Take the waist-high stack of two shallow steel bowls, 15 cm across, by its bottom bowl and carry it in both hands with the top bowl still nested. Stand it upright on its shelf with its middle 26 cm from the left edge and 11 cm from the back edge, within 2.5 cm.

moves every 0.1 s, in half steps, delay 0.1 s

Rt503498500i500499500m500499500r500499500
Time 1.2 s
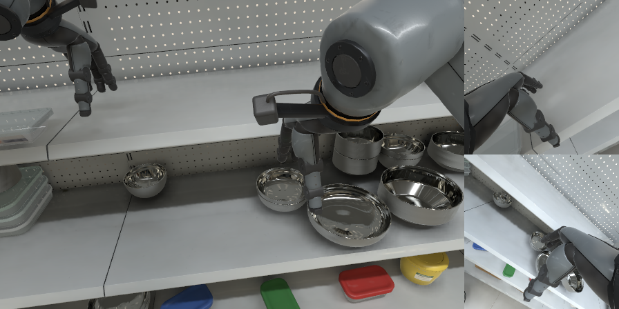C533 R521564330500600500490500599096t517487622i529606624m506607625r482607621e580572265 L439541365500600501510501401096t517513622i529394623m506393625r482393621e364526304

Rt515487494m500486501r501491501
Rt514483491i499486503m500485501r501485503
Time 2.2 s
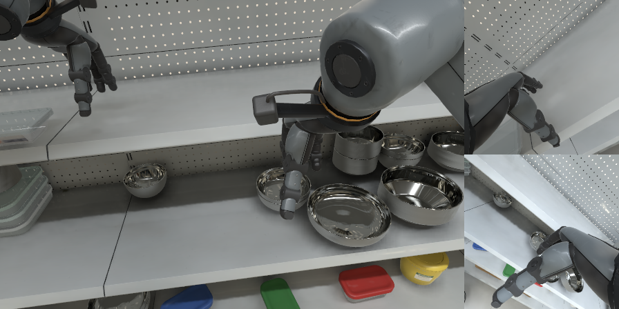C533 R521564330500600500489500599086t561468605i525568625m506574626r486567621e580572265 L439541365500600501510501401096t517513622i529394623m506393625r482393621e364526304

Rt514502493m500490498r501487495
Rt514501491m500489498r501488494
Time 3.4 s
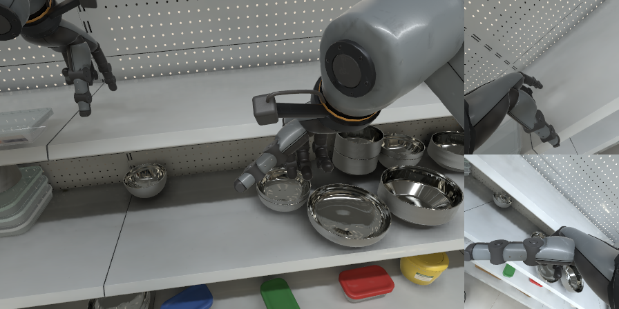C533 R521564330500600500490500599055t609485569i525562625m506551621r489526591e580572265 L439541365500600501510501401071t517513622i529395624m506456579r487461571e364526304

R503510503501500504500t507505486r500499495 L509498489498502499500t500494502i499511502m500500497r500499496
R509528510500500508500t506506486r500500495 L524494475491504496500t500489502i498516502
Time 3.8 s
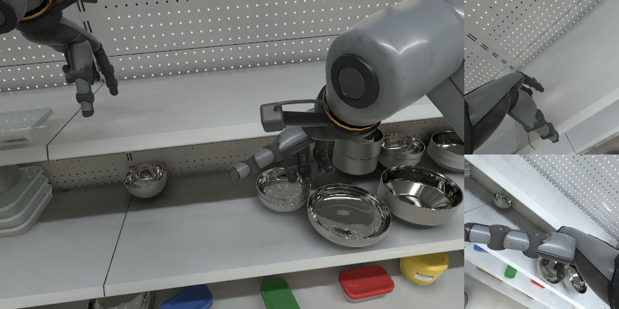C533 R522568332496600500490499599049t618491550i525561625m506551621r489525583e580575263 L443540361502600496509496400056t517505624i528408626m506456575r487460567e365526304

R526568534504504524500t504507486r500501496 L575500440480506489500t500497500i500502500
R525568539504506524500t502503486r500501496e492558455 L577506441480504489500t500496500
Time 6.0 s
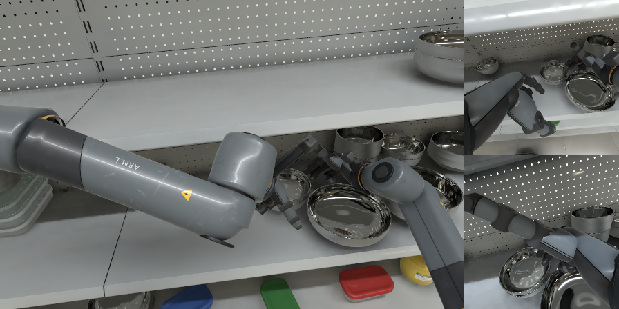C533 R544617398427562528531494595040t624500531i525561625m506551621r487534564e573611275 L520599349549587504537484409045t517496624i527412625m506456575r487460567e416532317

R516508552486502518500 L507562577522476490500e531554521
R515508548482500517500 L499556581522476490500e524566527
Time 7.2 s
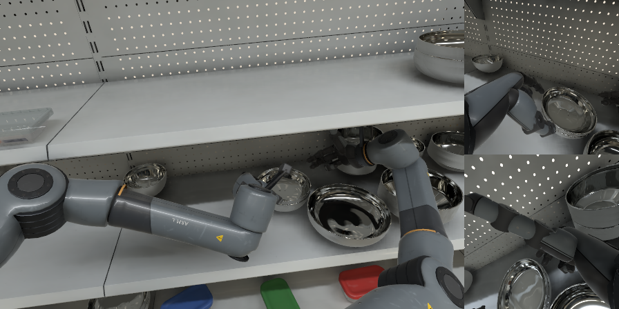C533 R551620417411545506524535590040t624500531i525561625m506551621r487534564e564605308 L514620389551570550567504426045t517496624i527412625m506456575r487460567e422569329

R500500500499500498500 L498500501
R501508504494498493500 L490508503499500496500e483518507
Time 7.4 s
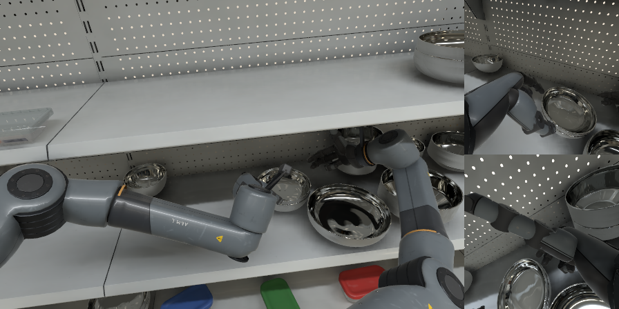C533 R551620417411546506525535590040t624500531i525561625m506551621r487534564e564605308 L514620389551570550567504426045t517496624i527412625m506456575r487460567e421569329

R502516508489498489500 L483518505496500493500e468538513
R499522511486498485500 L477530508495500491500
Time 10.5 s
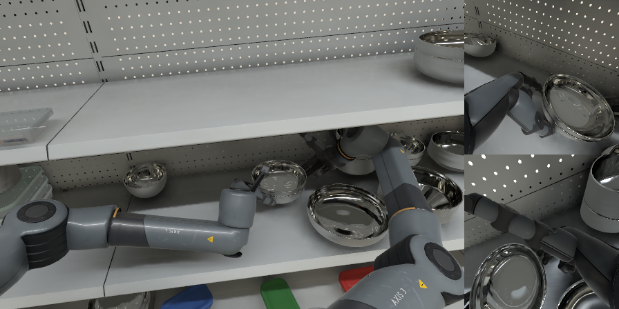C533 R542629416423564491531548582042t624500531i525563625m506554622r487534564e563599312 L510630397561566545566490426046t516496623i527410625m506456572r487460563e414588330

R439494513 L449494512
R425492514 L435494514e437520505
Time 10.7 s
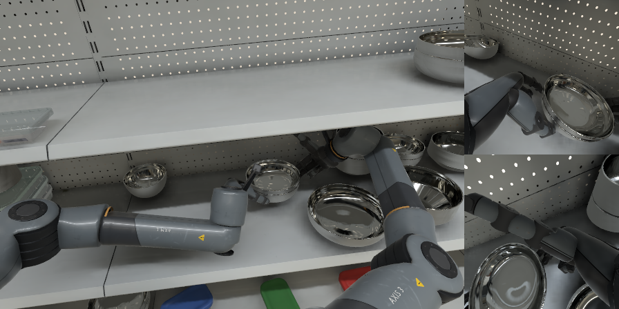C533 R537629418423564491531548582042t624500531i525564626m506554622r487534564e562599313 L505630399561565545566490426047t516496623i527410625m506456571r487460563e409588331

R415492515500500500500 L426494516e427534499
R411494516 L420496518e423542492
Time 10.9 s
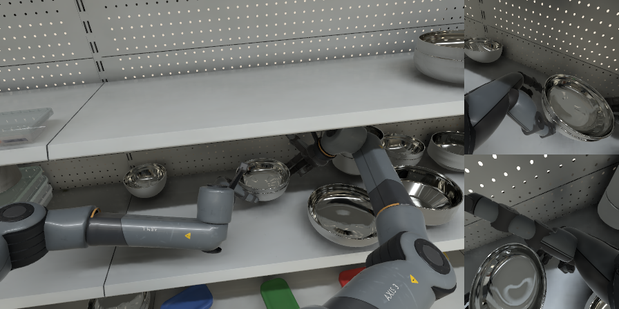C533 R529629419423564491531548582042t624500531i525564626m506554622r487534564e561599315 L498630400561566545566490426047t517496623i527410625m506456571r487460563e402590332

R410494519i500499500m500498499 L420496518e428544487
R410496519 L420496518e432530486
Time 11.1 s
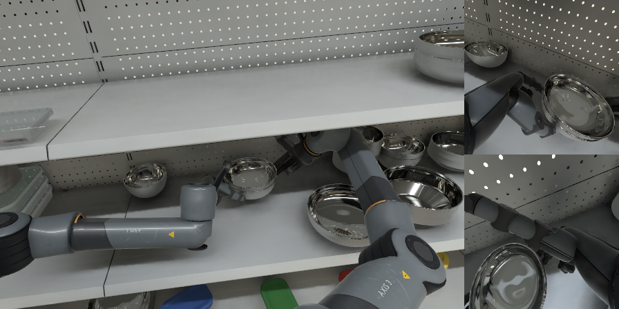C533 R520628421424564491531548582043t624500531i525564626m506554622r487534564e559600317 L489629402561565545566490426047t517496623i527410625m506456571r487460563e394594331

R411496516 L420496518e430510486
R411498516 L422498517e432500486
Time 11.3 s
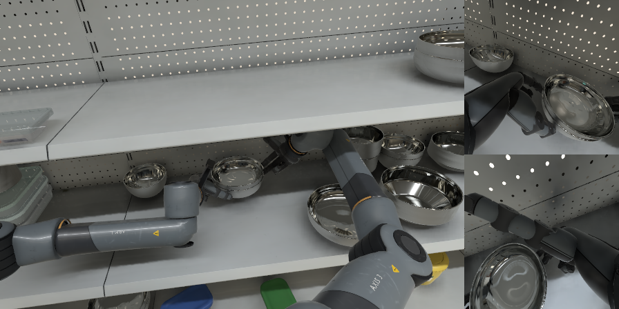C533 R511628423424564491531548582043t624500531i525564626m506554622r487534564e556600320 L479629404561565545566490426047t517496623i527410625m506456571r487460563e386598329

R413502516 L424502517e436496485
R423508515i500499500 L433510514
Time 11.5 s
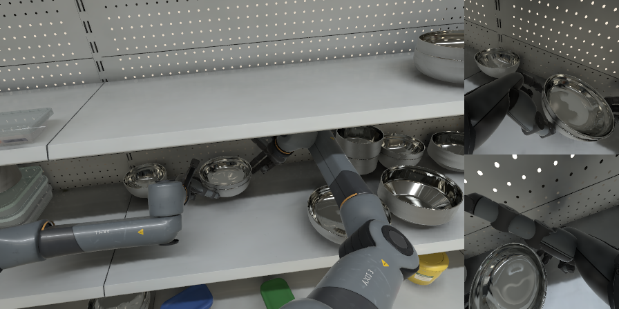C533 R502628425423564491531548582043t624500531i525564626m506555622r487534564e553601322 L471629406561565545566490426047t517496623i527410625m506456571r487460563e379598327

R439518511 L449518510
R462524506 L471522506
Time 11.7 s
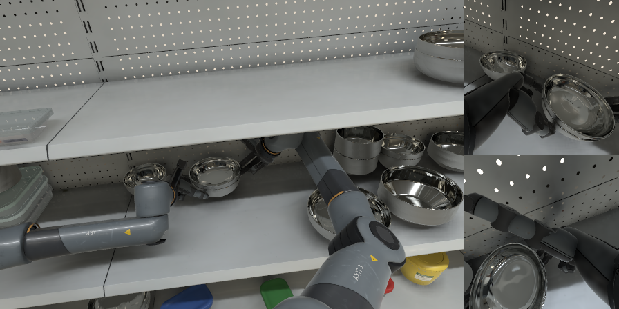C533 R494630427423564491531548582043t624500531i525564626m506555622r487534564e550601325 L463631407561565545566490426047t517496623i527410625m506456571r487460563e373598325

R480524501m500499500 L490524503
R491520498 L500520500
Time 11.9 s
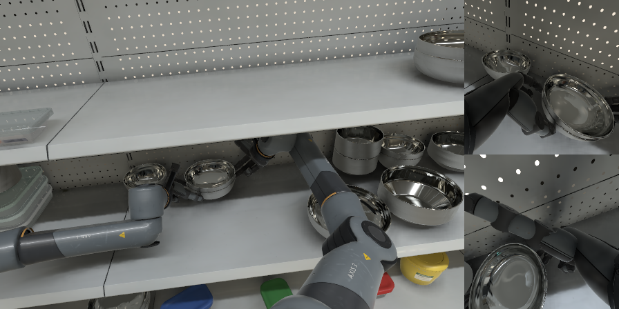C533 R491633427424564491531548582043t624500531i525564626m506555623r487534564e548602326 L460634408561565545566490426047t517496623i527410625m506456571r487460563e370599324

R495514497i500499500 L503514497
Rm500498499
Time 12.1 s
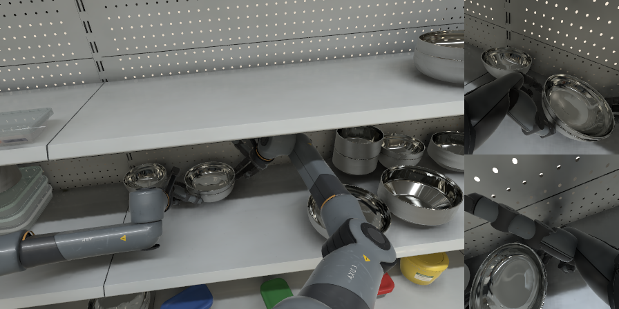C533 R491635427423564491531548582043t624500531i525565626m506555623r487534564e547603326 L460636408561565545566490426047t517496623i527411625m506456571r487460563e370601323

R496502499 L504500499
R496500499
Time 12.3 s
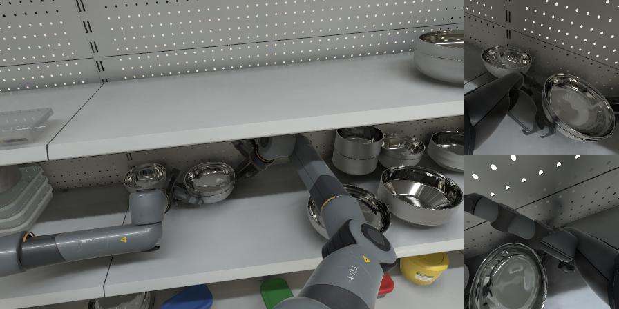C533 R491636427423564492531548582043t624500531i525565626m506555623r487534564e547604326 L460637408561565545566490426046t517496623i527411625m506456571r487460563e370601323

Rm500499500
R498500499 L503498497
R505498503 L496498493t500499500i500501500
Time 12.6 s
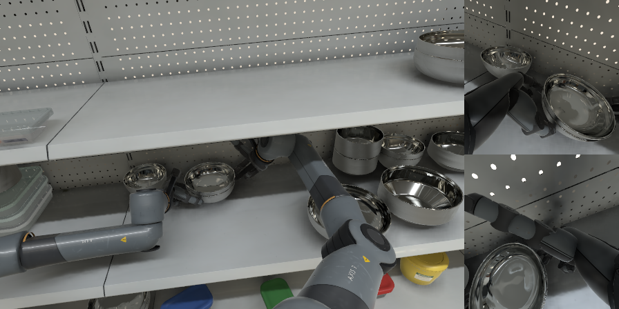C533 R491636427423564492531548582043t624500531i525565626m506555623r487534564e547604326 L460637408561565545566490426046t517496623i527411625m506456571r487460563e370601323

R515496508m500499499 L488496487t500501500i500499500e484492496
R522490513m500501500 L481490482t500502500i500498500
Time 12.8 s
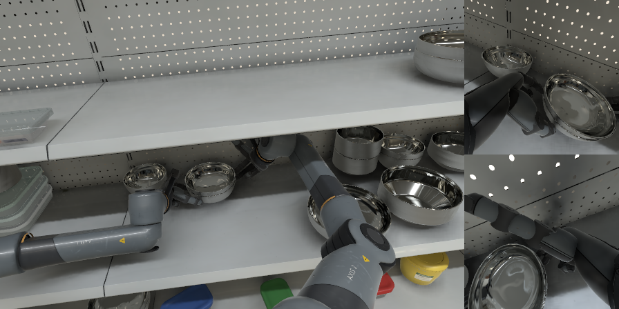C533 R492636428423563491531548582042t624500531i525564626m506554623r487534564e547604326 L460637407561565545566490425045t517496623i527412625m506456571r487460563e369601323

R526486512m500501500 L476482480t500507500i501493500m500500502r500500501
R527478509 L477470475t500510500i501490500m500500503r500500502
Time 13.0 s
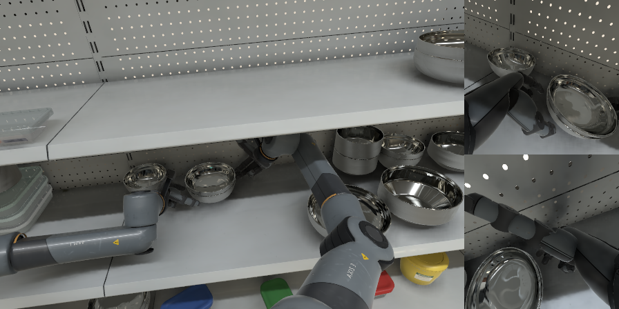C533 R495635429423563491530548582042t624500531i525564626m506554622r487534564e546603327 L457635405561565545566490425048t517497623i528410625m506456571r487460563e367600322

R533470506 L478460473m500500503r500500503
R539466498 L479448468m500500502e468474490
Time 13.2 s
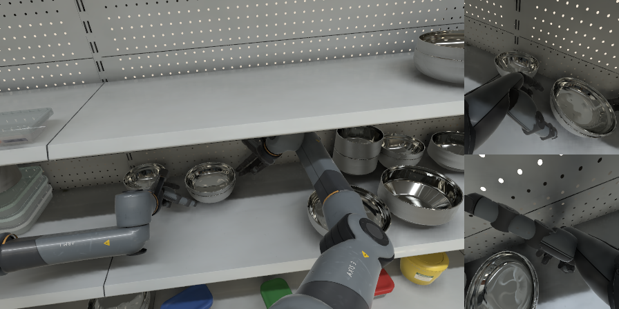C533 R498632430423563491530548582043t624500531i525564626m506555622r487534564e546602327 L455632402561565545566490425059t517505623i528402625m506456573r487460565e363599321

R546466487501500502500 L477442461e466468489
R556474476 L476446451e462474483
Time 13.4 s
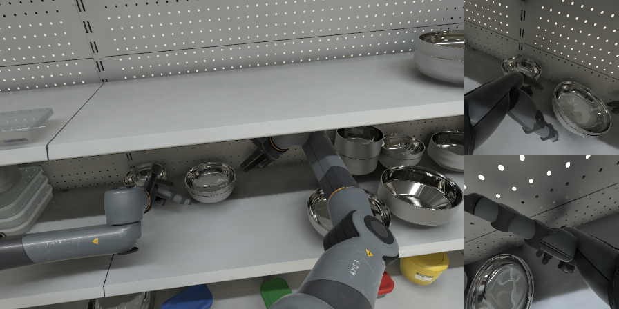C533 R502628430423563491530548582043t624500531i525564626m506555622r487534564e548600327 L452626399561565545566490425062t517507623i528401625m506456574r487460566e360597319

R564482470 L474460445e463482479
R562492468501500502500 L477480446e467488478
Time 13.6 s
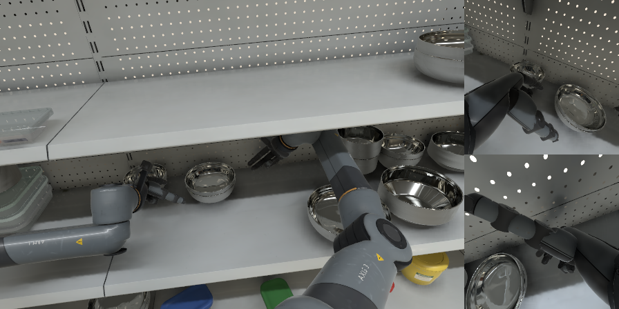C533 R509626427423563491530548582043t624500531i525564626m506555622r487534564e551599325 L450620393561565545566490425062t517507623i528401625m506456574r487460566e355594317

R553496475 L481494453
R539500483 L487502466
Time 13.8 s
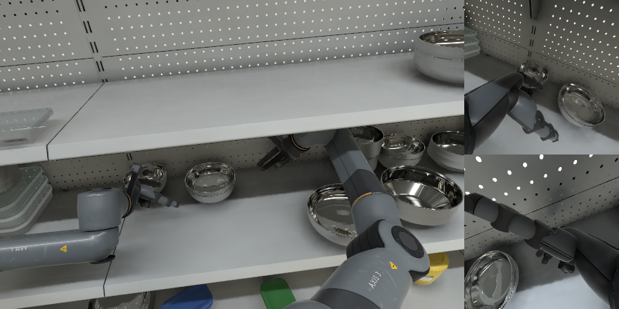C533 R516625424422562492530548582043t624500531i525564626m506555622r487534564e555599321 L447619387561565545566490425062t517507623i528401625m506456574r487460566e352592315

R528502488500500500500 L492504477
R515502494 L495502489
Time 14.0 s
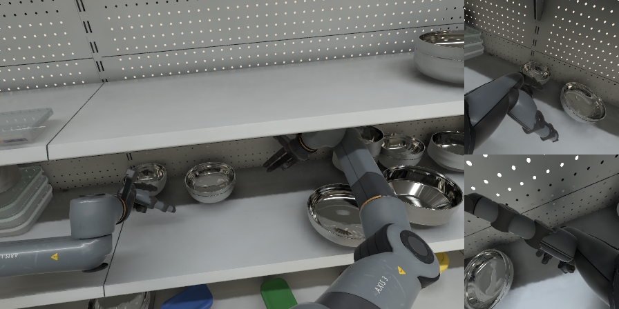C533 R519625422422562492530548582043t624500531i525564626m506555622r487534564e558599319 L446619384561565545566490425062t517507623i528401625m506456574r487460566e349592313

hold
L499500498
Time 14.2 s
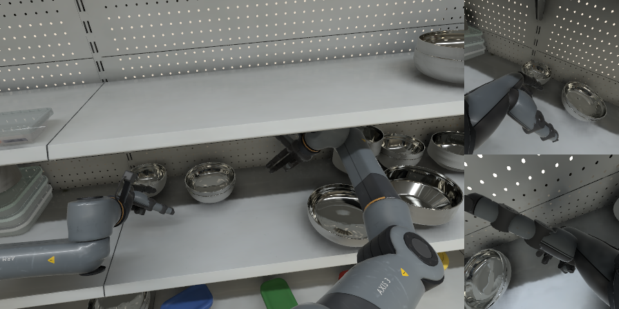C533 R521625422422562492530548582043t624500531i525564626m506555622r487534564e558599318 L446619383561565545566490425062t517507623i528401625m506456574r487460566e349593312

hold
hold
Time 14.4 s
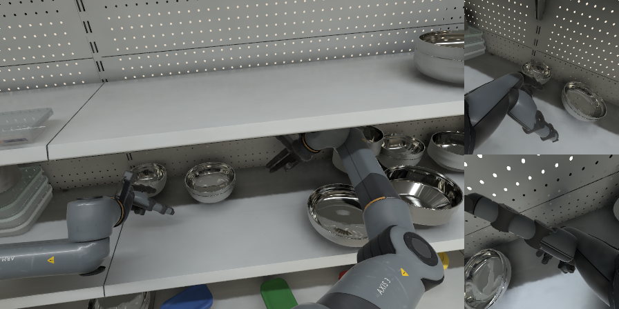C533 R521625422422562492530548582043t624500531i525564626m506555622r487534564e558599318 L446619383561565545566490425062t517507623i528401625m506456574r487460566e348593312

hold
hold
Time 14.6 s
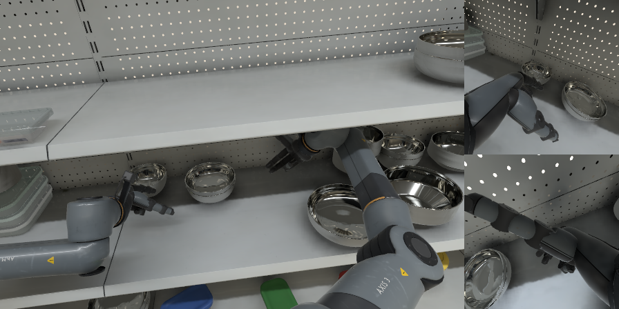C533 R521625422422562492530548582043t624500531i525564626m506555622r487534564e558599318 L446619383561565545566490425062t517507623i528401625m506456574r487460566e348593312

hold
hold
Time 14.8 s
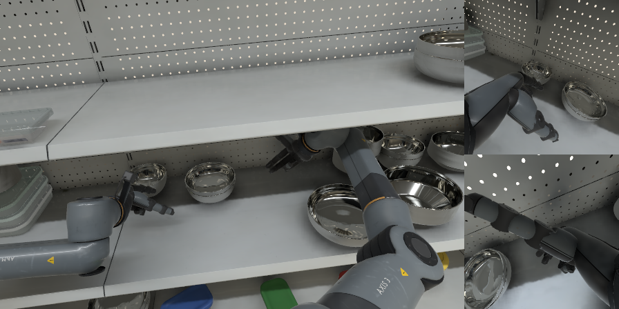C533 R521625422422562492530548582043t624500531i525564626m506555622r487534564e558599318 L446619383561565545566490425062t517507623i528401625m506456574r487460566e348593312

hold
hold
hold
hold
hold
hold
hold
L500500500
done
